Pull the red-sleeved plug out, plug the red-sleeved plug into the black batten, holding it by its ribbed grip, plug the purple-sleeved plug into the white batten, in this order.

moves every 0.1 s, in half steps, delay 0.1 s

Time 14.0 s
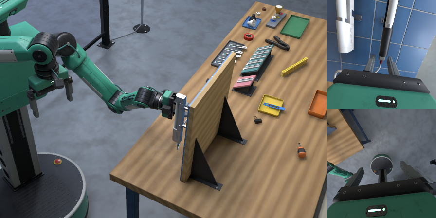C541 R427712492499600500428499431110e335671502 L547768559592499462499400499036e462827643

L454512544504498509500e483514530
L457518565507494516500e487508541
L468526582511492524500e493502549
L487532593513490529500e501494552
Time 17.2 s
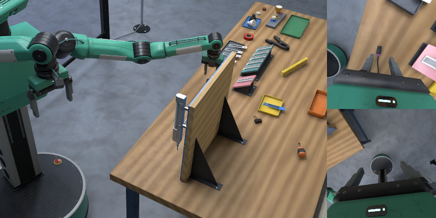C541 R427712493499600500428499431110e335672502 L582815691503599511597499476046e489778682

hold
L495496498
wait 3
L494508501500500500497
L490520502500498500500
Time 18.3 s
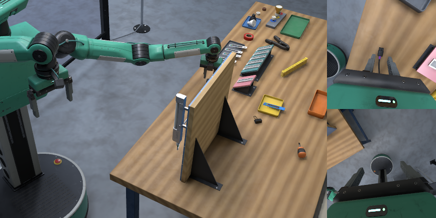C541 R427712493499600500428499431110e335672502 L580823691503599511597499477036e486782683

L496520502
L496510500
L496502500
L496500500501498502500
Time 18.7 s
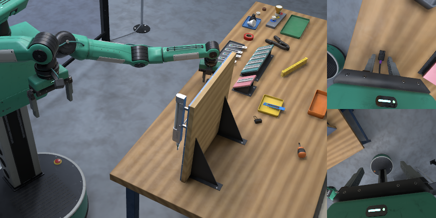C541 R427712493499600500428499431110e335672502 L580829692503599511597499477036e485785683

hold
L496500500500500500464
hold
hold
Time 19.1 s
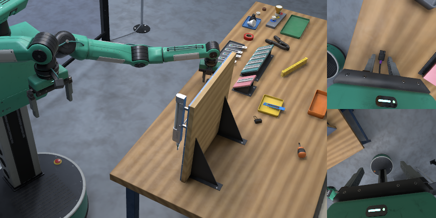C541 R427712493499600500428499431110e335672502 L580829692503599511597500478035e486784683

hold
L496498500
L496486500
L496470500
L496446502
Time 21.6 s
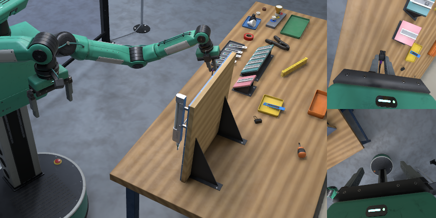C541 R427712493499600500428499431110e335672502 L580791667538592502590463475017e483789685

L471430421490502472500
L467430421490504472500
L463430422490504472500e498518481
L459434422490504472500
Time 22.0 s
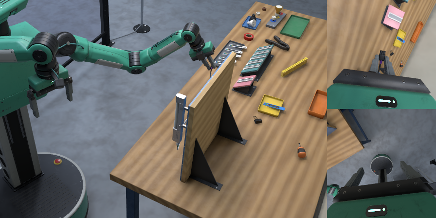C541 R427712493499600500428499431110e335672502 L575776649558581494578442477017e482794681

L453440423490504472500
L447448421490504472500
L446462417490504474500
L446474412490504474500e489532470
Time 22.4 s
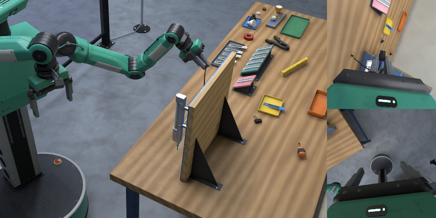C541 R427712493499600500428499431110e335672502 L565763632574566487563425480017e481799675

L447484410490504474500e486534469
L447490405490506474500e485536465
L447492405489506474500e483538462
L447494405489506476500e482536460
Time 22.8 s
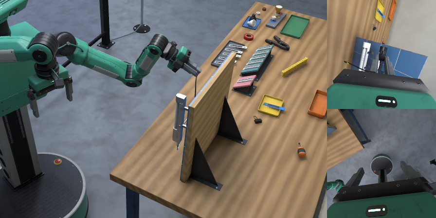C541 R427712493499600500428499431110e335672502 L554759611585549480546413484017e478807668

L445496406489508476500e480536459
L444498409489508476500e478538460
L447506410491508475500e473540459
L452516412491508475500e468542462
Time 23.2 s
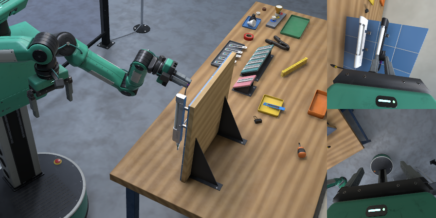C541 R427712492499600500428499431110e335671502 L542759591591531472529405489017e474814659

L464530413490506478500e462542469
L476542417491506480500e457542473
L491554421492506482500e457540477
L504562424493506484500e460536478
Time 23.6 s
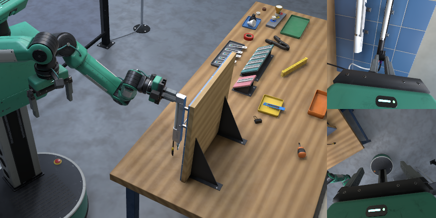C541 R427712493499600500428499431110e335671502 L535765571593513467512401495017e466824652

L514566433494506485500e462530479
L521566445496504486500e466524482
L525564463499502492500e475518489
L526558480498502496500
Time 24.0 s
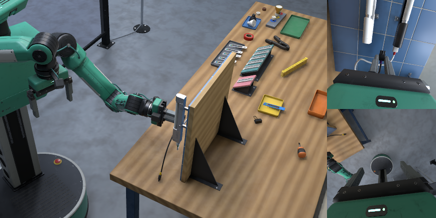C541 R427712492499600500428499431110e335671502 L538780556593501463501400499017e458830648

L523544492
L518530501
L511514504
L504504505
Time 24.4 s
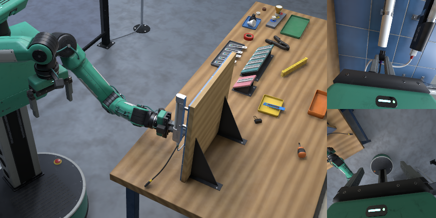C541 R427712493499600500428499431110e335672502 L543791553592500462499400499017e454833647

hold
hold
hold
hold
L499496503
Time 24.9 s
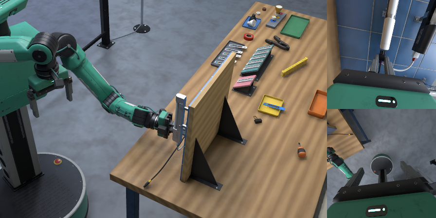C541 R427712492499600500428499431110e335672502 L544792554592500462499400499017e454833648

hold
hold
hold
L501498506
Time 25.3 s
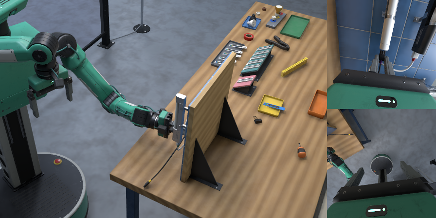C541 R427712492499600500428499431110e335672502 L544791554592500462499400499017e454833648

L503498512499500498500
L504496514
L503496512
L502498510e508494512
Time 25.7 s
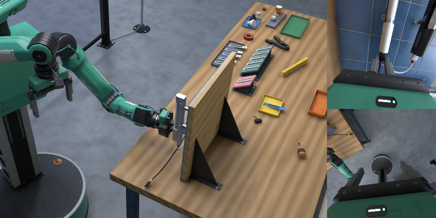C541 R427712492499600500428499431110e335672502 L545791556592499462499400500017e454833650

L503498512e507494510
L503498512e502498504
hold
hold
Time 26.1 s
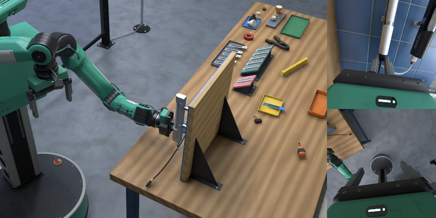C541 R427712492499600500428499431110e335671502 L545791557592499461499400499017e455832652

hold
L506498515
L509498520500496500500
L511498524500494500500
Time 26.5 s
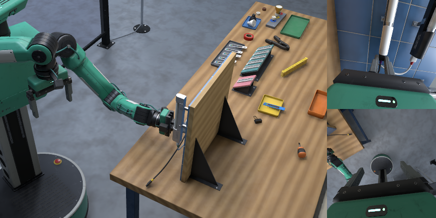C541 R427712492499600500428499431110e335671502 L546791557592499460499400500017e455832653

L511496524
hold
L507498515
L501498508500496500500
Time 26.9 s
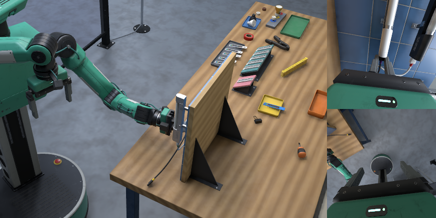C541 R427712492499600500428499431110e335671502 L546791558592499460499400500017e455832654

L498498501
L497498499
hold
hold
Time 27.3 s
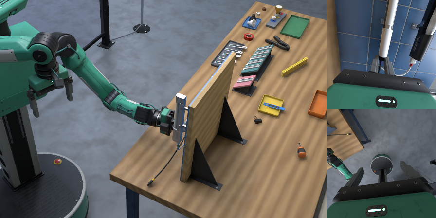C541 R427712493499600500428499431110e335671502 L546791558592499462499400500017e455832652

hold
L497498503500500500519
hold
hold
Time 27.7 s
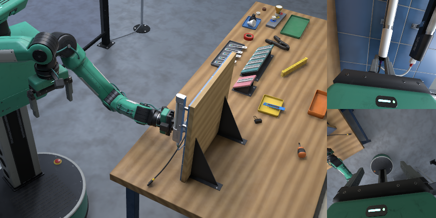C541 R427712493499600500428499431110e335671502 L546791558592499462499400500027e455832652

L497496499
L494496501
L485498505
L470498511e490506513
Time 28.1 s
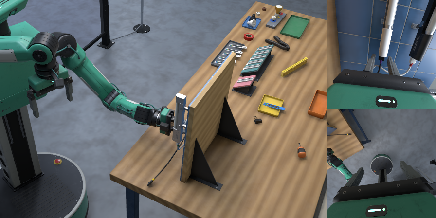C541 R427712492499600500428499431110e335671502 L546791558592499462499400500036e455832652

L455496518e483510521
L440498527e470516526
L426500531e462520532
L426500531e461518530
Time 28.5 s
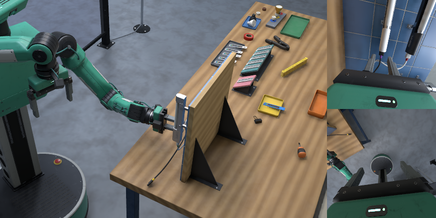C541 R427712492499600500428499431110e335671502 L537791562592499461499400500036e450835657

L435498527e463514525
L450498520e473510518
L466498513
L482498508
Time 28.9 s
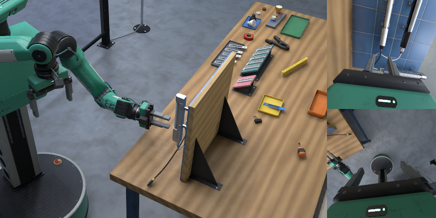C541 R427712493499600500428499431110e335672502 L523792568592499461499400500036e443838664

hold
hold
hold
hold
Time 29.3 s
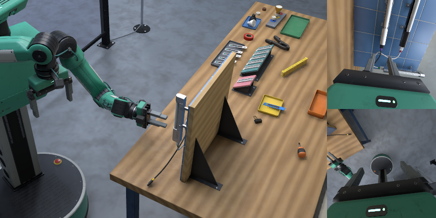C541 R427712492499600500428499431110e335672502 L521792569592499462499400500036e441838664

hold
hold
hold
hold
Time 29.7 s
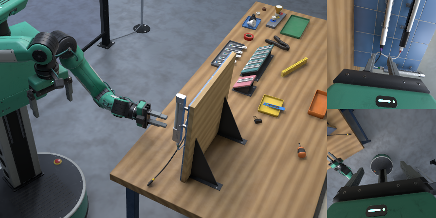C541 R427712492499600500428499431110e335672502 L521792569592499462499400500036e441838664

hold
hold
hold
hold
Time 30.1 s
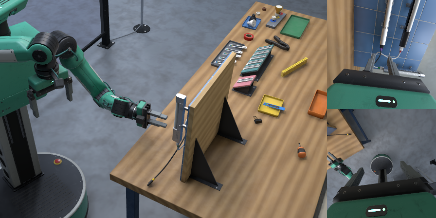C541 R427712492499600500428499431110e335672502 L521792569592499462499400500036e441838664

done
